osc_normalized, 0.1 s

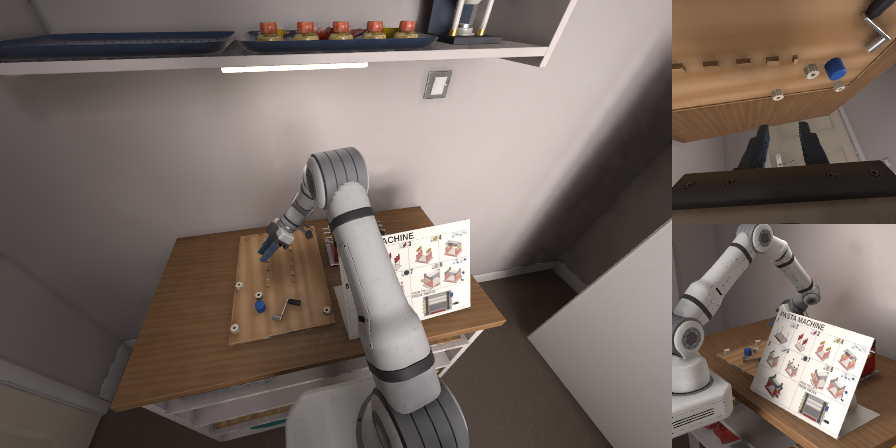R 581 277 986, -29 71 -64, -96 -24 18, 36. Base. Camera 6 135 1608, 73 -14 -67, -18 -98 0

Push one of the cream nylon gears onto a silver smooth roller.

[-0.045, 0.127, -0.048, 0.065, -0.043, 0.045, 0.35, 0.000, 0.000, 0.000]
